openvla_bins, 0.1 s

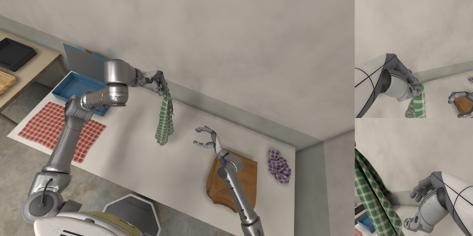R 107 100 918, -90 -12 42, 23 -95 22, 49, tips 13 18 135, 25 84 136, 6 83 135, -11 84 132. L -53 -105 721, 42 60 68, -36 80 -48, 0, tips 17 -44 135, 24 -56 136, 6 -53 135, -11 -51 132. Base. Camera 1982, 14 -47 -87

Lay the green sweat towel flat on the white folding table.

125 131 134 121 123 134 121 128 128 128 128 128 128 128 128 128 128 128 128 128 128 128 128 128 128 0 128 128 128 128 128 128 128 128 128 128 128 128 128 128 128
